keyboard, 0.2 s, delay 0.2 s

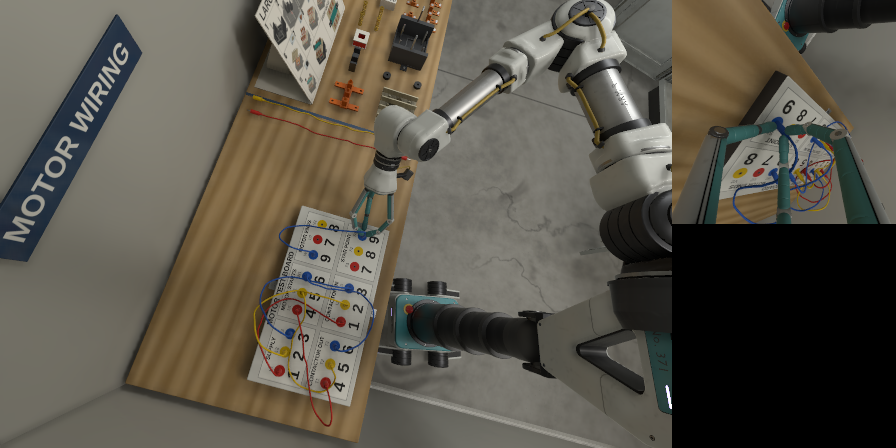R 170 776 176, -8 80 -60, -11 -60 -79, 11, tips 0 -20 200, 7 4 197, -7 4 196. Base. Camera 847, 11 96 24, 99 -12 0

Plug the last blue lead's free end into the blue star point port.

> x11 index 0 -3 0 middle 0 -2 1
